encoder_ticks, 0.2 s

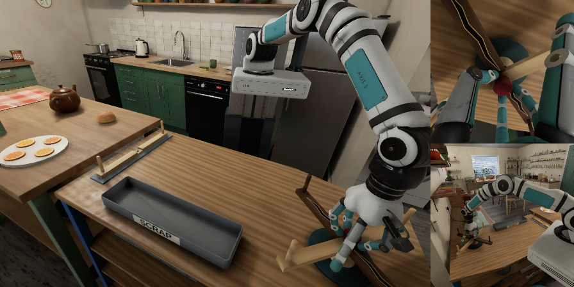R joints -20 63 63 0 53 168, 701 237 89, 0 0 -100, -84 -53 0, 33, tips 0 -25 147, 113 -37 129, 14 19 147, -15 20 147, -113 -36 129. Torso joints 822. Camera 1040 -64 510, -85 -10 -52, -15 99 4
1819,2770,2767,2053,2655,3954,33,0,-25,147,113,-37,129,14,19,147,-15,20,147,-113,-36,129,822

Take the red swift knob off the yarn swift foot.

1819,2771,2765,2052,2657,3872,15,0,-9,138,109,-35,133,6,9,140,-6,8,140,-108,-35,133,822
